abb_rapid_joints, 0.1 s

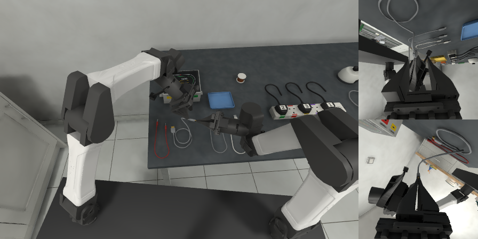R joints 21 17 146 -58 35 -39, 399 -41 117, 24 96 -14, -88 15 -45, 1. L joints 28 36 70 63 44 -73, 419 4 141, -22 -69 -69, 96 -28 -2, 42. Camera 24 6 693, 55 4 -84, 8 -100 0
T_ROB_R: MoveAbsJ [20.6,16.8,145.6,-58.2,35.3,-38.9], vmax, fine, tool0;
T_ROB_R: g_MoveTo 1.2;
T_ROB_L: MoveAbsJ [28.1,36.0,70.4,62.8,44.3,-73.3], vmax, fine, tool0;
T_ROB_L: g_MoveTo 41.8;

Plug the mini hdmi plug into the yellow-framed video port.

T_ROB_R: MoveAbsJ [21.4,17.7,148.3,-62.4,36.2,-58.5], vmax, fine, tool0;
T_ROB_R: g_MoveTo 0.0;
